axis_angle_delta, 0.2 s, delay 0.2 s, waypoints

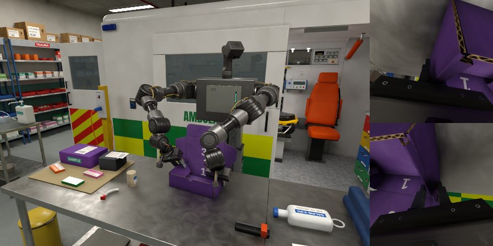R 474 -130 65, -51 32 -80, -6 -94 -33, 28. L 492 95 25, -51 4 -86, -7 -100 -1, 10. Base. Camera 1427 314 586, -88 -39 -26, -40 92 -1

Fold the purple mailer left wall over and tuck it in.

right position: 0.0 -0.4 -1.3; rotation: -1.00 0.05 0.05 0.6; gripper: 1.7
left position: -0.2 -0.2 -0.1; rotation: 0.11 0.90 0.41 1.0; gripper: 0.8
base: 0.0 0.0 0.0
